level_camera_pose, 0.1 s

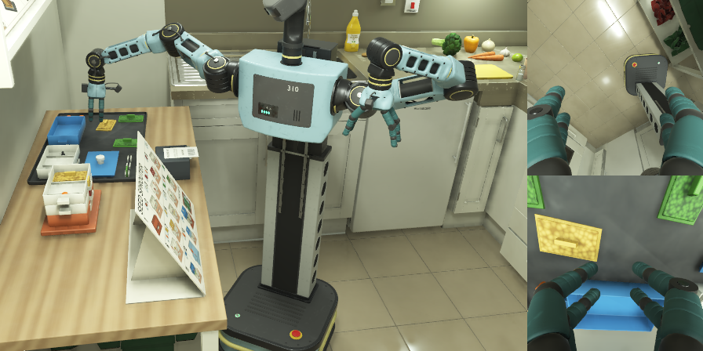R -605 844 1927, -11 99 -5, 25 -2 -97, 39, tips 19 -27 131, 19 28 131, -19 27 131, -19 -27 131. L 314 602 1321, 0 100 0, -89 0 45, 112, tips 19 66 131, 19 -66 131, -19 -66 131, -19 66 131. Base. Camera 927, 2 49 87, 100 -4 0
R349711732489599495525498403039t500500500i500500500m500500500r500500500 L579651580500600500411500545112t500500500i500500500m500500500r500500500 B500500500

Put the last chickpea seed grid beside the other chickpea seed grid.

R347714749488599499505500400038 L578651580500600500411500545112
